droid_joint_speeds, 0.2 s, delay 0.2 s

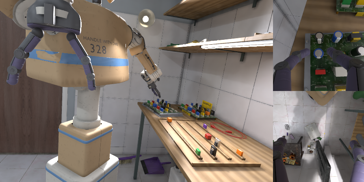R joints 150 59 -121 143 -81 34 128, 241 -341 1140, 0 0 -100, 77 64 0, 126, tips 0 -74 146, 0 74 147. L joints 25 43 125 69 31 -79 -18, 18 823 899, 38 51 -77, 80 -60 0, 34, tips 0 25 146, 0 -25 147. Torso joints 590. Base. Camera 546 -554 1204, -47 86 -19, 86 49 11

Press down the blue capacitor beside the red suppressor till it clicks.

[0.00, 0.00, 0.00, 0.00, 0.00, 0.00, 0.00, 0.00, 0.000, 0.000, 0.000, 0.000, 0.000, 0.000, 0.00, 0.06, 0.28, -0.27, -0.19, 0.26, -0.05, 0.75, 0.000, -0.006, 0.000, 0.000, 0.000, 0.000, 0.000, 0.000, 0.000, 0.00]
